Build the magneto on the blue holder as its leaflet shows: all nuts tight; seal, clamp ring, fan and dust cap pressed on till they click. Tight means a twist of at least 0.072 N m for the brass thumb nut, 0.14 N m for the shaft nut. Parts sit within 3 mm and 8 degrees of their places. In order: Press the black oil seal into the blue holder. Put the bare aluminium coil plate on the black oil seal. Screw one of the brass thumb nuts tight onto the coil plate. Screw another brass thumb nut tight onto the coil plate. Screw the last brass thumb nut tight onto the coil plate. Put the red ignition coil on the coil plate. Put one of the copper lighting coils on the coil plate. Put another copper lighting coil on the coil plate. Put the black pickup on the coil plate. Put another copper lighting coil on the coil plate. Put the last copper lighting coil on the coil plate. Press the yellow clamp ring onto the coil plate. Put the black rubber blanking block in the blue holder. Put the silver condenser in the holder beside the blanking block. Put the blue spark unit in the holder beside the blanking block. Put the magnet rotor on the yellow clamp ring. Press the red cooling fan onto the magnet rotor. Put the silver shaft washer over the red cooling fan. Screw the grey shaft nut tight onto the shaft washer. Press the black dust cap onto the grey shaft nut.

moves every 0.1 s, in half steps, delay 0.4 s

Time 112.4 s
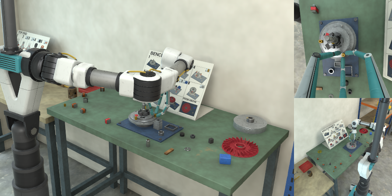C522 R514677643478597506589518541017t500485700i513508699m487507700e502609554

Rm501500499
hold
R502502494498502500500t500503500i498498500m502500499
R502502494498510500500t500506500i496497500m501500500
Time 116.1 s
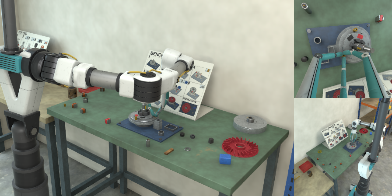C522 R514678642478597505478490597006t500493698i509501699m492508698e502609553

Rt501509497m511487494
hold
R498498500
Rt501508498m512486494
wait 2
Rt501505498i487498495m508490496
Rt500501499i496500499m503497499
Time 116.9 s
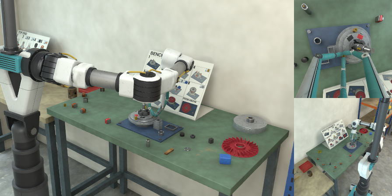C522 R514678642478597505478490597005t500493698i508501699m490507698e502609553

Rt500499500i500501500m500501500
Rt500499500i501502500m499501500
Rt500498500i501502500m498501500
Rt500498500i502503500m497501500
Rt500497500i502503500m497501500
R496496500i502504500m499500500
R496496500502492498500i502504501m501499500
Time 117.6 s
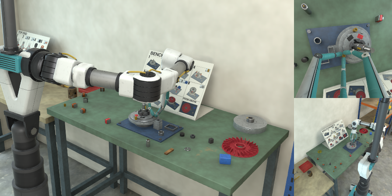C522 R514678642478597505478490597009t500491699i510501699m489509699e502609553

R496494504510456497500i502504501m503498500
R496494506520418495500
R496492504524390493500t500498500i501502500m501499500
R498490502526378494500t500497500m499500500
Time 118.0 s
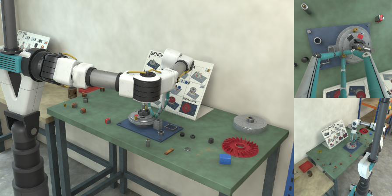C522 R514678642478597505477490597014t500488699i512503699m487509699e502609553

R496492500529376492500
R498494500529374492500t500499501i500501500m498500501
R496496500529374492500
R498496500529374492500
